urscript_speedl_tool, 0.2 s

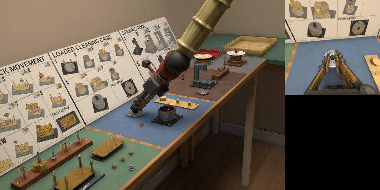R -49 523 1226, -54 73 41, 60 -1 80, 17. Base. Camera 562, -2 37 93, 100 5 0

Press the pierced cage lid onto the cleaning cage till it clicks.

speedl(in_tool([0.054, 0.003, -0.092, 0.00, 0.00, 0.00]), a=5)
rq_move(237)
set_base([0.000, 0.000, 0.00])
